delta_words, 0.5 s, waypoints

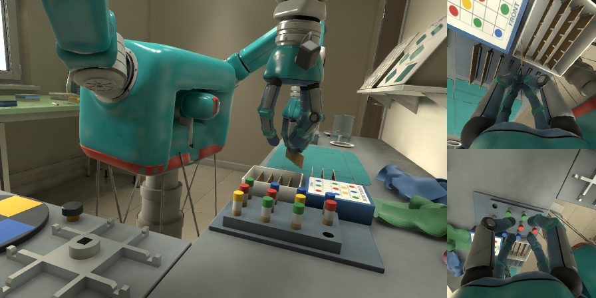R 97 64 406, 0 100 0, -65 0 76, 31, tips 0 -22 123, 22 0 123, 0 22 123, -22 0 123. L 194 137 685, 0 100 2, -62 1 -78, 1, tips 0 7 123, 7 0 123, 0 -7 123, -7 0 123. Base. Camera 250, 2 22 98, 100 -8 0

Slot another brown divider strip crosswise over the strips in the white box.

R right 0 open 1t500500500i499500499m500500499r501500499 L left 50 down 5 near 65 ccw 42 tipright 1 close 1t500488493i480500486m500518487r519500487 B500500500
